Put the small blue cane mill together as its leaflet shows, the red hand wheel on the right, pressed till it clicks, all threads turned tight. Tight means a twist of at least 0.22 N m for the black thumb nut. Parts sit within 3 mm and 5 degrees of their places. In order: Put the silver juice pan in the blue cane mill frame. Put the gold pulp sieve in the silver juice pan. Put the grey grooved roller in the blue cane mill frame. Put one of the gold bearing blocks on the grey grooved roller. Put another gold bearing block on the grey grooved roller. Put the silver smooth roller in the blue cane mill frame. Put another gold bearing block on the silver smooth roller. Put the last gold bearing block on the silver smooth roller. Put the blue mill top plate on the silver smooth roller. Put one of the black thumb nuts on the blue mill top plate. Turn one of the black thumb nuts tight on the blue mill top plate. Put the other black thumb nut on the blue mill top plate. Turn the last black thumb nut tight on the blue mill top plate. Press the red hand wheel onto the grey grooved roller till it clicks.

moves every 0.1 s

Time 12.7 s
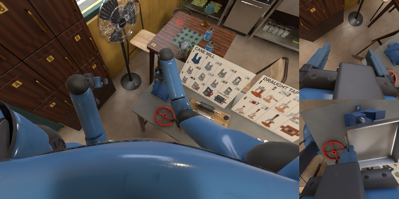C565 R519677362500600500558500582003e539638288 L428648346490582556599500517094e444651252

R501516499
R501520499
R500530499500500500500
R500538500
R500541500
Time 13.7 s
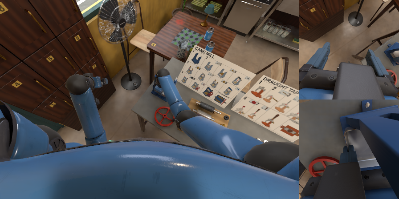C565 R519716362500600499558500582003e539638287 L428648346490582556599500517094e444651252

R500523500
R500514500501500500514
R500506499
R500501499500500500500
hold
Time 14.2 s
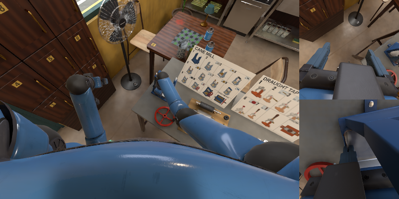C565 R519722362500600500557500582008e539636290 L428648346490582556599500517094e444651252

hold
hold
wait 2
R500500500
R500498500
R500487500
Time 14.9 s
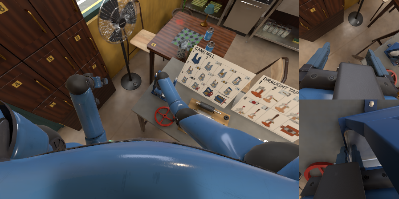C565 R519721362500600500558500582017e539637289 L428648346490582556599500517094e444651252

R500474500
R500459500
R500447500
R500441500
R501439499500501500500
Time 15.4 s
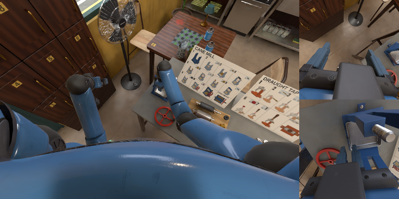C565 R519694362500600501558500582017e540639285 L428648346490582556599500517094e444651252

R505441496500507500500
R510447491500515500524
R517465484504526502500
R524484478507535504500
R527498475505539505500
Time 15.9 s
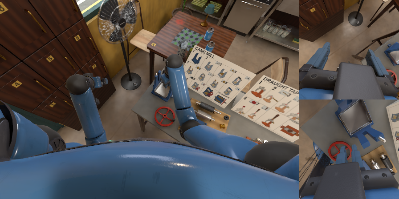C565 R526675355498600508584498555017e544643277 L428649346490582556599500517094e444651252

R527506475501540504500
R527510476498540504500
R526511477497540504500
R526511477497540503500
R526511477497539503500
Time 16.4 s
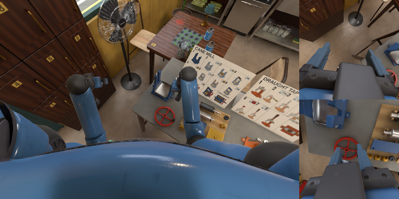C565 R542680340497600508596505473041e550649262 L428648346490582556599500517094e444651252

R526511476496539503500
R526511476496539503500
R526511476496539502500
R527511476495540501500
R526511477495540501500
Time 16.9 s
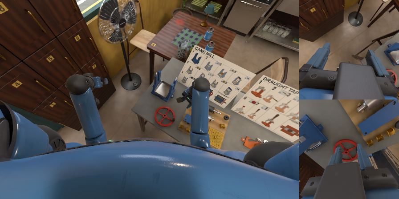C565 R557686327496600503550505413041e552651250 L428648346490582556599500517094e444651252

R526511477495539500500
R527511476495539500500
R527511476495540499500
R526510476495540499500
R526510477494539498500
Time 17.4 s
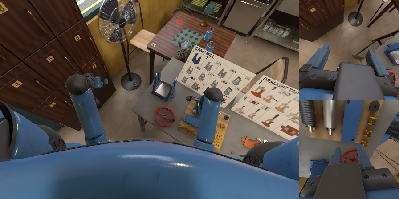C565 R571693313495600496475495403041e552651241 L428648346490582556599500517094e444651252

R526511476494539498500
R526511476494539498500
R526511476494539497500
R527511476495539496500
R527510477495539495500
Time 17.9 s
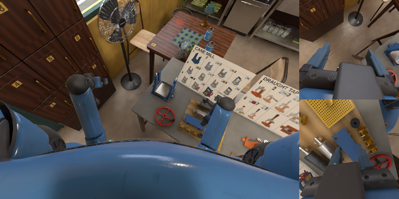C565 R584698301494599490419489442041e550651237 L428648346490582556599500517094e444651252

R526510477495539495500
R526511476496539496500
R526511476496539496500
R526511476495539495500
R525510477496537495500
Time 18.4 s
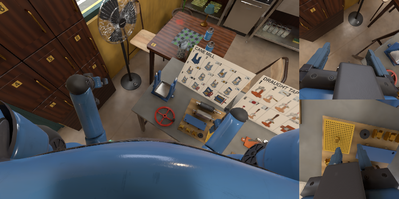C565 R599705287492599486401494516041e548651238 L428648346490582556599500517094e444651252

R521508481497531496500
R517506486497524497500
R509503493498513498500
hold
R500500500
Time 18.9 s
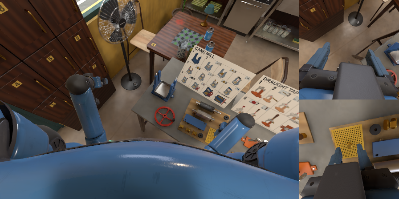C565 R606707281491598485414500551041e549651239 L428648346490582556599500517094e444651252

hold
R500501500
R500507500
R501515500
R501519500
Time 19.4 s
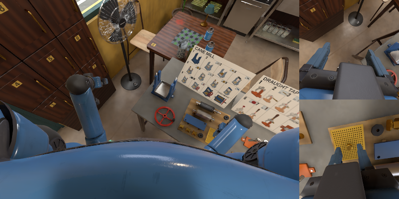C565 R606712281491598485413500550041e549651239 L428648346490582556599500517094e444651252

R500520500
R500518500
R500514500
R500507500
hold
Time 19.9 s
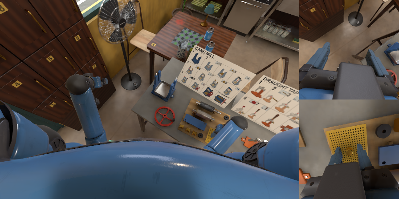C565 R606719281491598485413500550041e550651240 L428648346490582556599500517094e444651252

hold
R499500500500500500460
hold
R500500500
hold
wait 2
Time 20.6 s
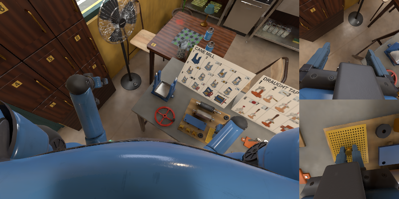C565 R606719281491598485413500550017e550651240 L428648346490582556599500517094e444651252

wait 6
R500499500
hold
hold
R499487501500499500500
R496475504500496500500
R488468513500486500500
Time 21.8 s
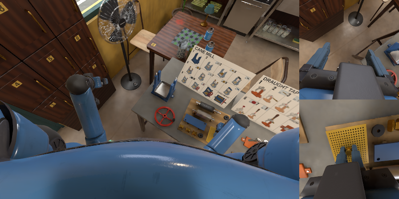C565 R605712282492599485411500545017e549651239 L428648346490582556599500517094e444651252

R479466524500476500500
R471469532500468500500
R467473537500464500500
R466475540502462499500
R466475540505461498500
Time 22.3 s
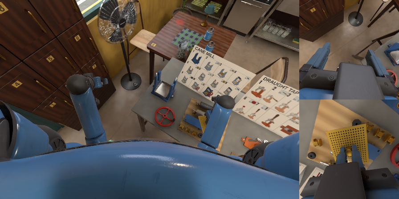C565 R588696302506599485402503481017e551651239 L428648346490582556599500517094e444651252

R466475540506461498500
R465475540506462497500
R465474541506462497500
R465474541506461497500
R465475541505461497500
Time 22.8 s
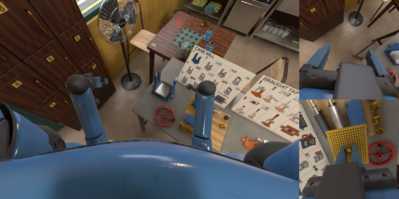C565 R569682324516599505441514421017e552651246 L428648346490582556599500517094e444651252

R465475541504462497500
R465475542503462496500
R464475542502462495500
R464474541502462495500
R464474541501462495500
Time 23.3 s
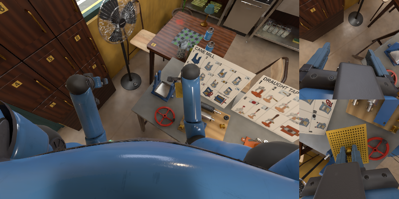C565 R550668348516597521511519402017e549649263 L428648346490582556599500517094e444651252

R464475541500462495500
R463476541499462495500
R463481540496462494500
R465489538493464494500
R472510530491472496500
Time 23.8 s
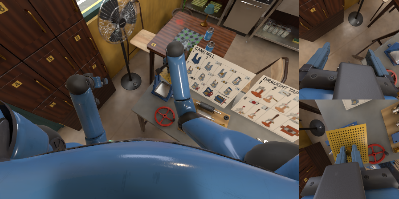C565 R531660370510597521573507432017e542639286 L428648346490582556599500517094e444651252

R481530520490480497500
R491532510493489498500
R499523502
R501512499
hold
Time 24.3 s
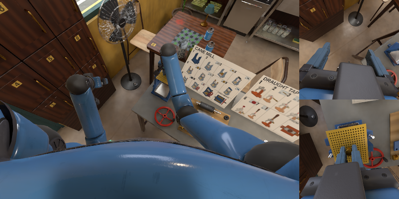C565 R527672374510599514582500443017e539636291 L428648346490582556599500517094e444651252

hold
hold
R500507500
R500515500
R501523499
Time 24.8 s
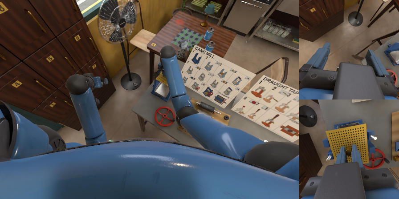C565 R527677374510599514582500443017e540636290 L428648346490582556599500517094e444651252

R501531499
R500538499
R500541500
R500543500
R500543500
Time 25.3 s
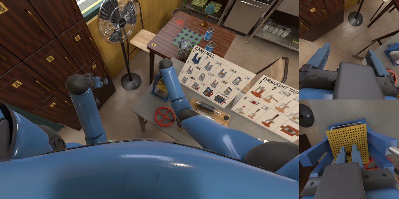C565 R527700374510599514582500443017e540637288 L428648346490582556599500517094e444651252

R500540500
R500535500
R500526499
R500517499
R500512500
